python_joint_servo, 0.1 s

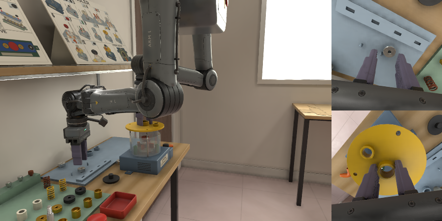R joints -7 17 -62 124 6 -106 90, 184 -2 172, 0 0 -100, 54 84 0, 31. L joints -6 2 -21 95 14 -89 23, 374 135 55, 0 0 -100, -26 97 0, 36. Torso joints 579. Base. Camera -174 819 383, 31 -93 -19, -95 -31 -1
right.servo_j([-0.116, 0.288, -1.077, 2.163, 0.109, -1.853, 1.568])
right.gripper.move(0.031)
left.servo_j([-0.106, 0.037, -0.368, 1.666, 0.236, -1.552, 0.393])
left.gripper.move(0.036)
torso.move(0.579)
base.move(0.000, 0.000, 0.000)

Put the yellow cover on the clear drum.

right.servo_j([-0.118, 0.290, -1.077, 2.157, 0.109, -1.845, 1.566])
right.gripper.move(0.000)
left.servo_j([-0.109, 0.036, -0.359, 1.660, 0.205, -1.543, 0.354])
